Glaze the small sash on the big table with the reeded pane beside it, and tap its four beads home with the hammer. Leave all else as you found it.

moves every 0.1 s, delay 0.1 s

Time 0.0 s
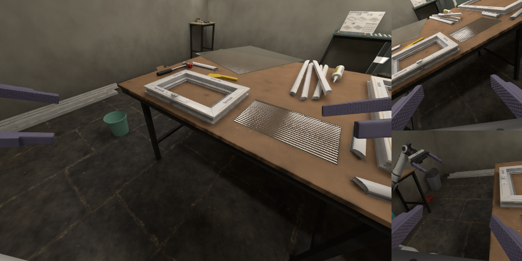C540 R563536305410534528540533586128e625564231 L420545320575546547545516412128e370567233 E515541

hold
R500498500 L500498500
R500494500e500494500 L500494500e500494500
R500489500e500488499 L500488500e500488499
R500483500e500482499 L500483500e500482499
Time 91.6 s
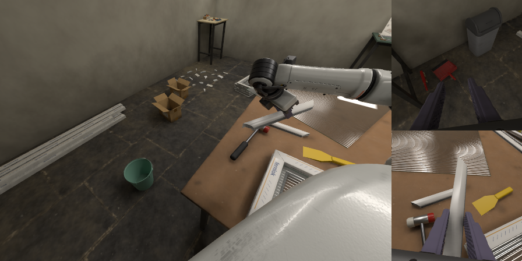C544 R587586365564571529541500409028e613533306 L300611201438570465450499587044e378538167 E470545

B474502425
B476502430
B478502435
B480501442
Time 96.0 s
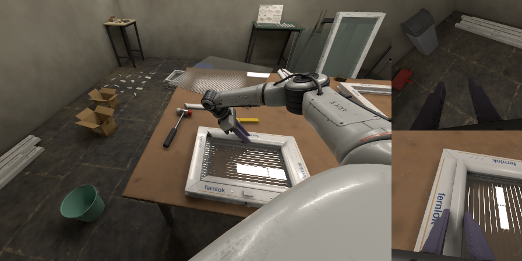C544 R561625366569571489484500401028e568545332 L300611200438570465450499587044e379538164 E470545

hold
hold
hold
R499498500
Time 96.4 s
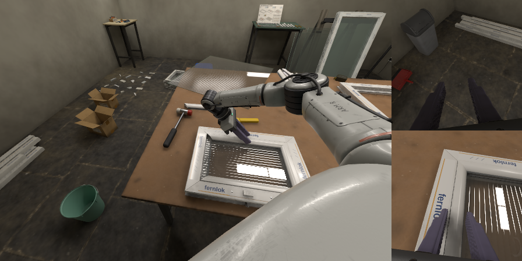C544 R561625366570571489484500401034e567545332 L300611200438570465450499587044e379538164 E470545

R499492500
R500484500500500500506
R500477500
R500474499500500500509e505482501
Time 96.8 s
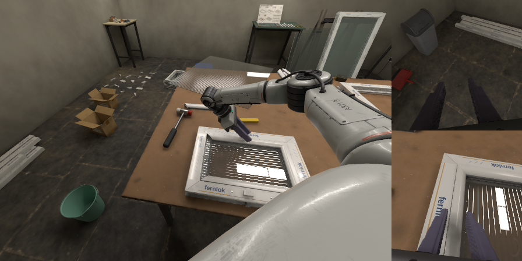C544 R561617366570571489484500401043e569542332 L300611200438570465450499587044e379538164 E470545

R500477500e503480501
R500483500e500482501
R500491500
R500497500
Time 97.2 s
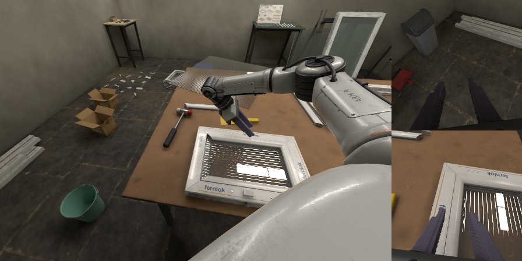C544 R561611366570571489484500401043e570535332 L300611200438570465450499587044e379538164 E470545

hold
hold
B496500505
B485500519
R499499499 L500500498 B471499537
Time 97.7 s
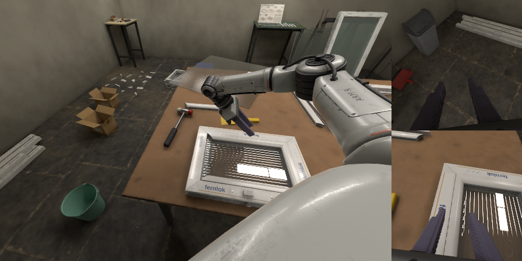C544 R561611366570571488484500401043e570535331 L300611200438570464450500587044e379538163 E470545

L500499495 B460498549
B457498552
B463499545
B476499530
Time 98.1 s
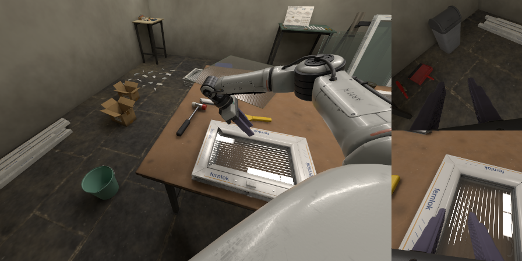C544 R560610366570571489484500401043e569535333 L300611200438570465450499587044e379538164 E470545

L500501503 B492500513
R501502502 L500501504 B508500510
B523500521
L499501500 B535501537
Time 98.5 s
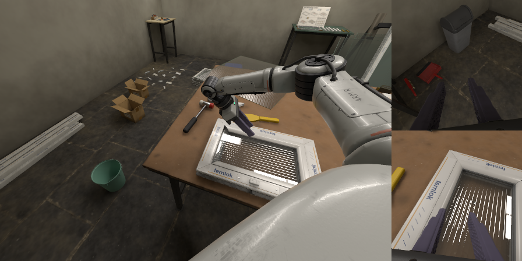C544 R561611366570571489484500401043e569535332 L300611200438570465450499587044e379538164 E470545

R497500501 L499501499 B544502549
R497500501 B552503559
L499501499 B558503566
L499501499 B562504571
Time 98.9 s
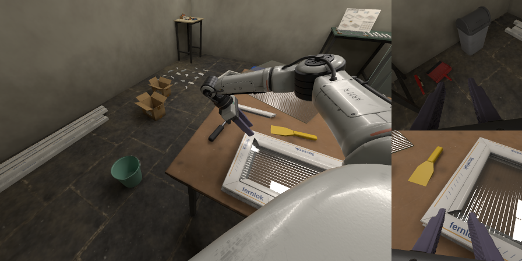C544 R560611366570571489484500401043e569535332 L300611200438570465450499587044e379538164 E470545

B563504572
B562504570
B557504565
B550503558
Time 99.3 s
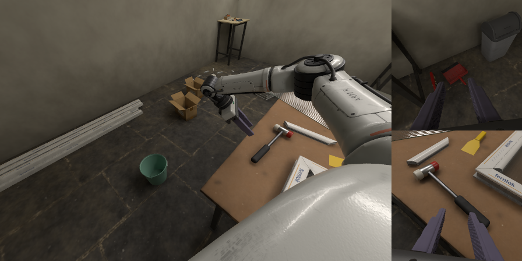C544 R560611366570571488484500401043e569535332 L300611199438570465450499587044e380537163 E470545

B542502548
L501499500 B531501536
L501499501 B519501522
R502499499 L501499501
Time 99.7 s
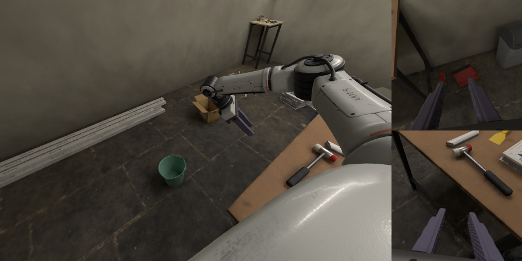C544 R560611366570571488484500401043e569535332 L301611200438570465450499587044e380537163 E470545

R503499498
hold
L500499501
hold
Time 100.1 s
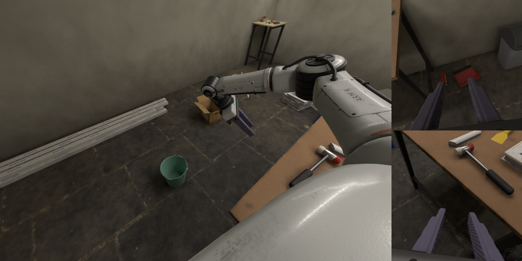C544 R561611366570571489484500401043e570535332 L300611200438570465450499587044e379538164 E470545

hold
hold
E497498
E479486
E449465
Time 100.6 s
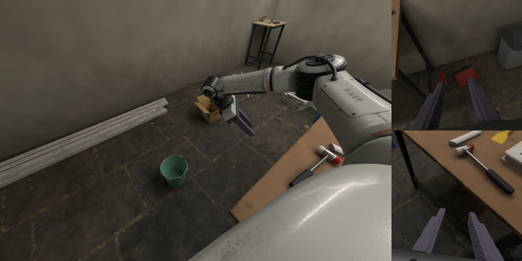C543 R558611367570571490486500401043e568535333 L301611196439570464448499586044e381538161 E469544

E419444
E402433
E406436
E431453
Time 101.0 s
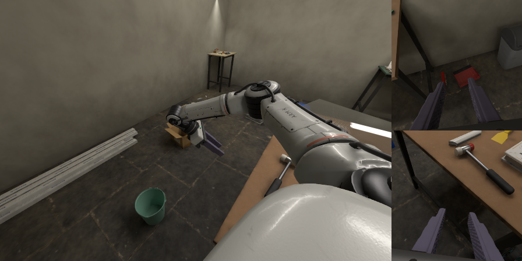C531 R512616376570571512517500402043e532540347 L321616133453570446424499565044e408543125 E450531

hold
hold
hold
hold
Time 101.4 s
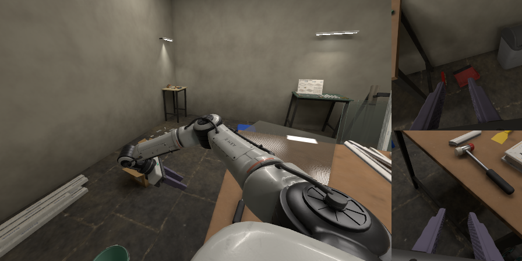C523 R485619374566571525535500406043e510543349 L341619101464570439414499551044e428546109 E440524

hold
hold
R502500501500500500503
R512498506500501500500
R525496511500502500508
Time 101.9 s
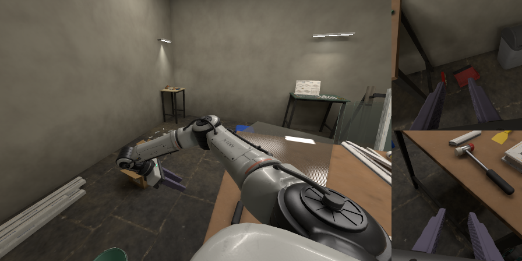C523 R487618375566571525535500406043e512543350 L342619101464570439414499550044e428546109 E440524

R540495517500503500500
R550495522500503500508
R555496525500504500500
R556499526500504500506
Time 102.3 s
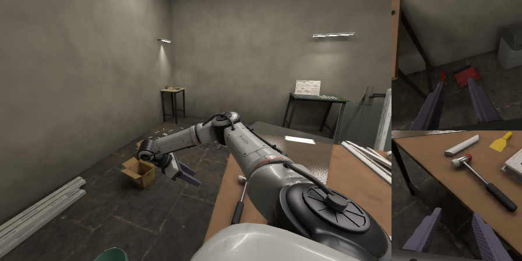C523 R507616384567571521530500405059e530541353 L341619101464570439414499550044e428546109 E440524

R557501526500504500500
R558503525500504499504
R557506525500504499500
R557507526500504500500
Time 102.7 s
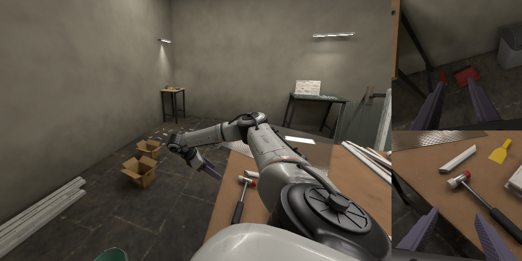C523 R532618395569571517524500403069e548542352 L341619101464570439414499550044e428546109 E440524

R557509526500504500500
R557510526501504500500
R556512525501503500500
R555514525500503500503
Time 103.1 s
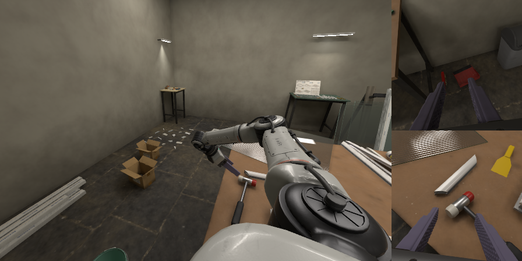C523 R557622406569571513518500402069e559543349 L342619101464570439414499550044e428546109 E440524

R551517524500503500500
R546517521501503500500
R535514517501502500500
R524509512501501500500
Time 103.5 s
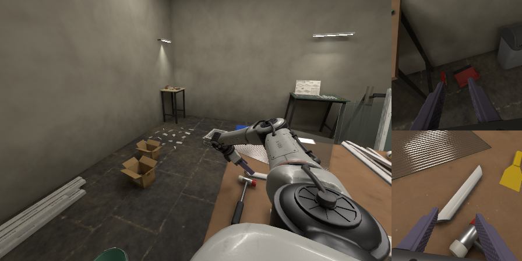C523 R579629416570571509513500401072e558546349 L341619101464570439414499550044e428546109 E440524

R511505506
hold
R499500500500500500500
hold
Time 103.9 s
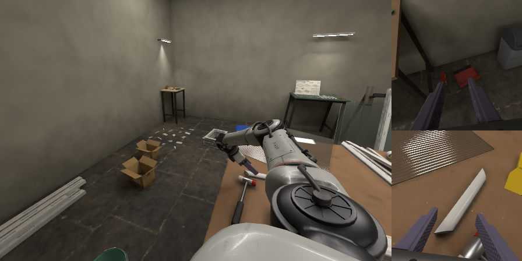C523 R580630417570571509513500401072e558546349 L342619101464570439414499550044e428546109 E440524

hold
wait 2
R508503501500501500500
R516507503
R517514503500501500500
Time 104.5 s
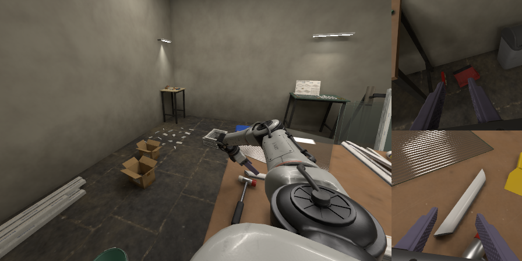C523 R584632417570571508512500401072e557547350 L342619101464570439414499550044e428546109 E440524

R513520502
R509522501
R505520499
R500512490500502500500
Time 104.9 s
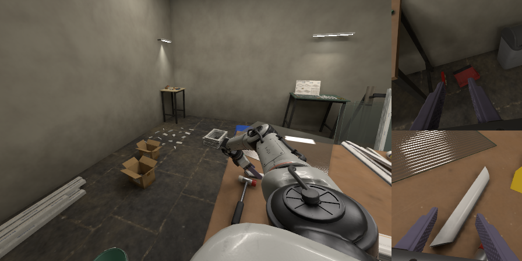C523 R588640418570571508511500401072e553552350 L342619101464570439414499550044e428546109 E440524

R495505481500504500500
R492501476500505500500
R492500474500505500500
R491501474500505501500
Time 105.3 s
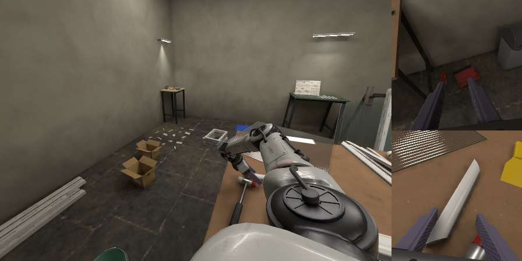C523 R585641408571570504505500400072e558549349 L342619101464570439414499550044e428546109 E440524

R492501475500506501500
R493501478499505500500
R494501482499504500500
R496501490
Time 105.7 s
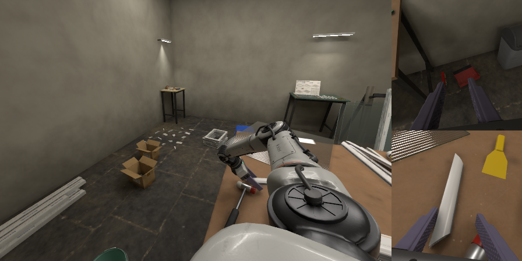C523 R582641399571570499498500400072e562547348 L342619101464570439414499550044e428546109 E440524

hold
hold
R506501503
R514500507
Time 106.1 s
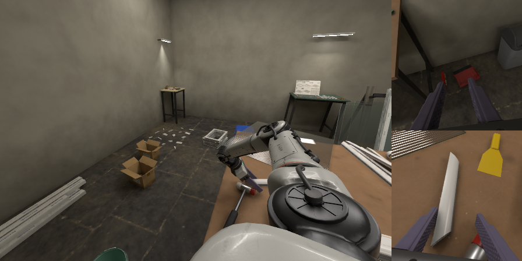C523 R583642399571571498498500400072e562547348 L342619101464570439414499550044e428546109 E440524

R522500511500499500500
R526500512500499500483
R528500509500499500500
R527500505500499500475
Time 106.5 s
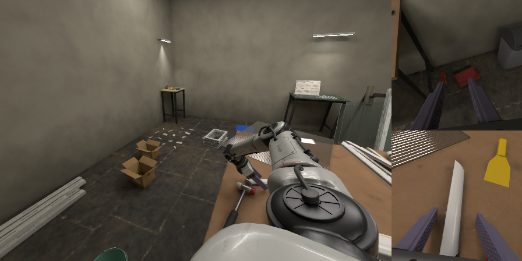C523 R595642403571571499499499400072e563548347 L342619101464570439414499550044e428546109 E440524

R522499502
R515500500
R509500500501500500500
hold
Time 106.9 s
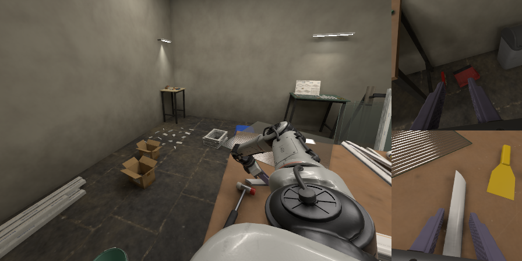C523 R601642403571571499499500400047e566547346 L341619101464570439414499550044e428546109 E440524

hold
R499500500500500500460
R499500500500500500460
R500500500500500500471
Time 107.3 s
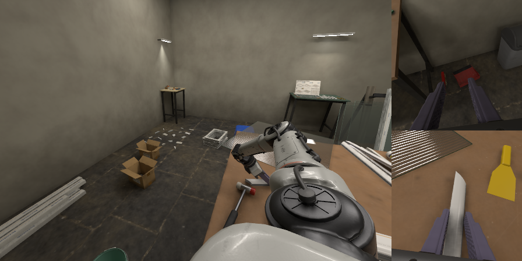C523 R601642403571571500499500400028e566547346 L342619101464570439414499550044e428546109 E440524

hold
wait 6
R500488500
R500475499
R500462496
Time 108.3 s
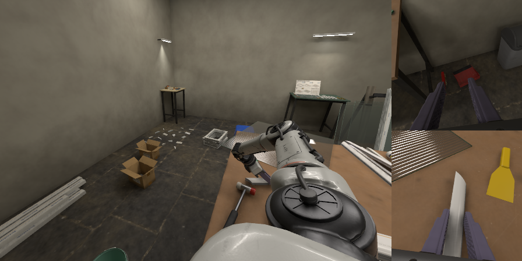C523 R601636403571571500499500400028e570545345 L342619101464570439414499550044e428546108 E440524

R497455491
R489464474e534491479
R482478457e533495476
R478487448e527496477
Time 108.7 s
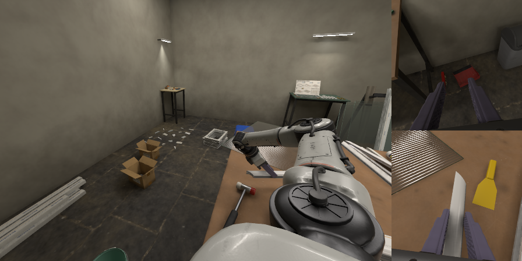C523 R596621393570571501500501400028e584540335 L342618101464570439414499550044e428546109 E440524

R477491445e521494480
R477493444e517496483
R477494444e513498486
R477494445
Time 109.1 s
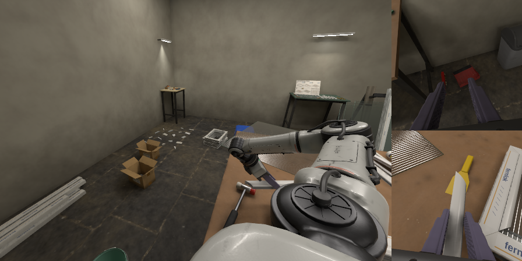C523 R586618370571571501500501400028e592539327 L341619101464570439414499550044e428546109 E440524

R478493445e504492494
R479493448e501487498
R481494453e497489502
R485496463e497495503
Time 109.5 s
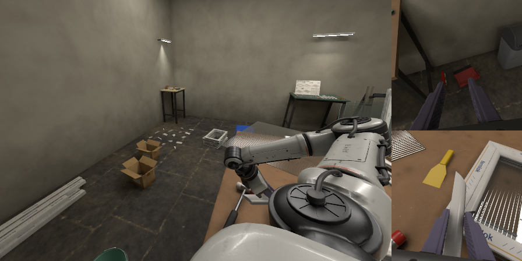C523 R577614348571571501500501400028e594534325 L342619101464570439414499550044e428546109 E440524

R490498474e496496504
R495499486
R498500495
hold
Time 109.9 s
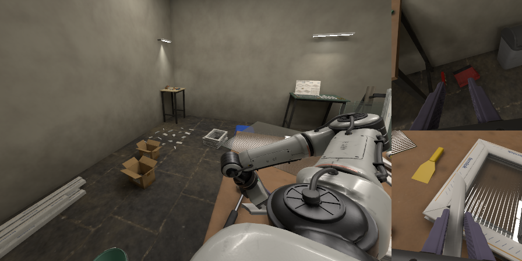C523 R574614341571571500499500400028e593534326 L341619101464570439414499550044e428546109 E440524

hold
B499500499
B495500496
B487500489
B478500481
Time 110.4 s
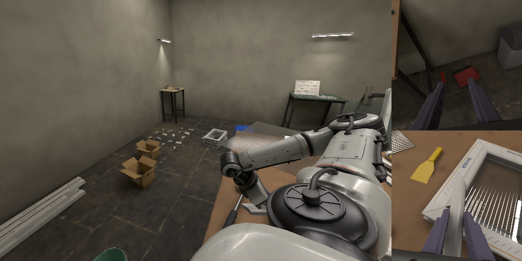C523 R574614341571571499499500400028e594534325 L342619101464570439414499550044e429546108 E440524

B469501473
R502500499 L500499501 B460501466
B453502459
B447502453
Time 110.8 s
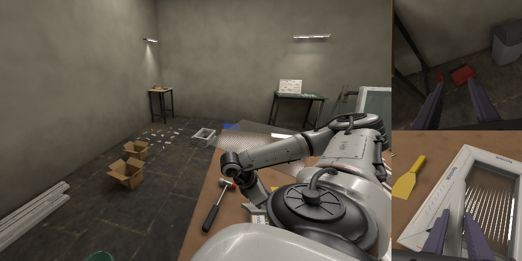C523 R575614341571571499499500400028e597534323 L341619101464570439414500550044e429546109 E440524

B441503449
L500500500 B437503445
R501499499 B434504442
B432504440
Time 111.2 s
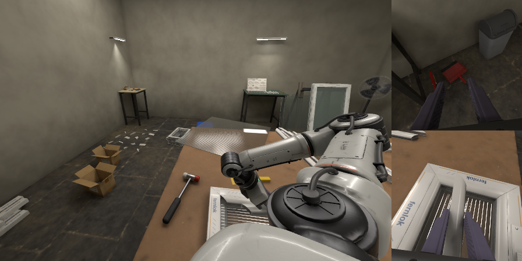C523 R575614341571571499499500400028e598534322 L341619101464570438414499550044e428546109 E440524

B431504440
L500500500 B431504440
B433504441
B436503444
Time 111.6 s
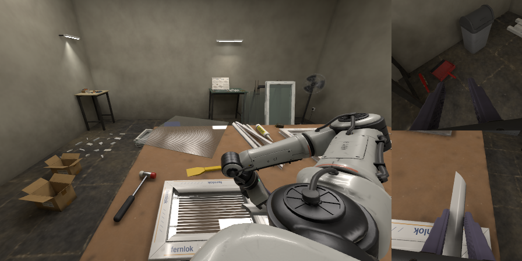C523 R575614341571571499499500400028e598534322 L341619101464570438413499550044e428546109 E440524

B440503448
B446502452
B452502458
B459501464
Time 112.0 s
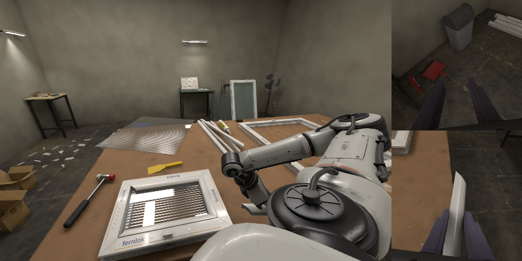C523 R575614341570571500499500400028e596534323 L341619102464570439413499550044e428546109 E440524

L500501499 B467501471
B475501478
R498500501 B484500486
L500501499 B494500494
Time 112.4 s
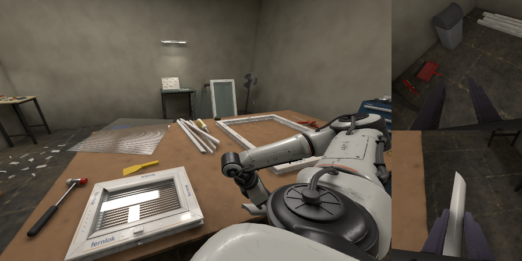C523 R575614341570571500499500400028e593534325 L341619101464570439414499550044e428546109 E440524

R498500501 B506500491
B520500478
R499500500 L498502502 B535499460
L497501503 B546498446
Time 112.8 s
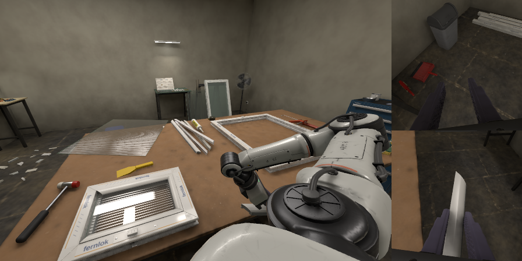C523 R574614341571571500499500400028e592534326 L341619101463570439414499550044e424546112 E440524

R500501501 B553497437
L499499502 B556496434
R501500500 L500499501 B555496436
B548497443
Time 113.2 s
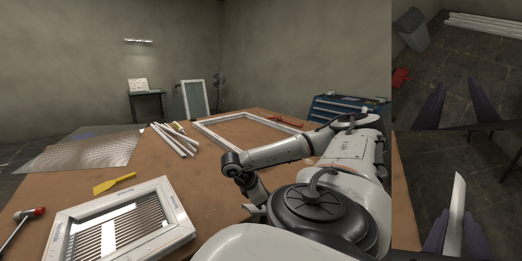C523 R575614341571571500499500400028e593534326 L341619102464570439414499550044e423546113 E440524

B538498454
L502499498 B525499469
R500500500 L502499498 B511500487
L503500497
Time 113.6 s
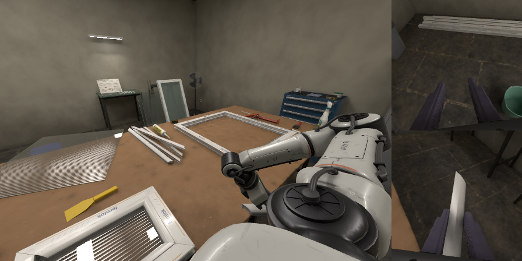C523 R575614341571571499499500400028e593533326 L341619101464570438413500550044e428546109 E440524

hold
hold
L499500501
hold
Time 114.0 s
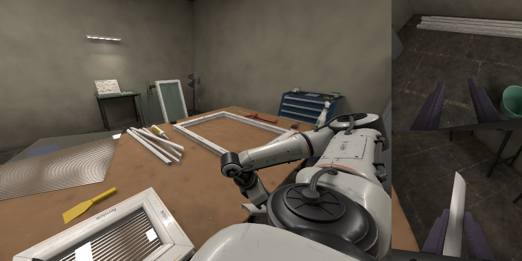C523 R574614341571571500499500400028e593534326 L342619101464570439414499550044e428546109 E440524

hold
hold
hold
E507507
E528529
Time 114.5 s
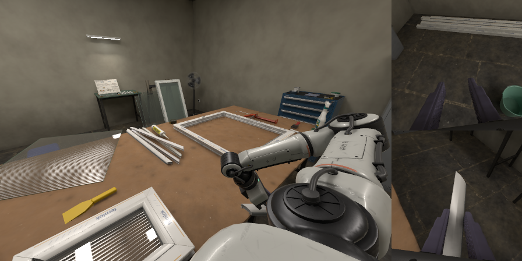C524 R575614341571571499499500400028e593534326 L341619102463570439414499551044e427546109 E440524

E557560
E580586
E587594
E574579
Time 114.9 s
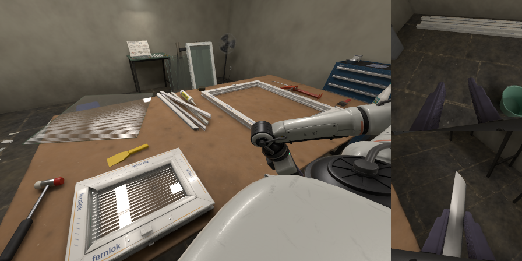C541 R604607318568571479471500404028e617527299 L313612154448570451431499573044e398539137 E456542

E546549
hold
hold
hold
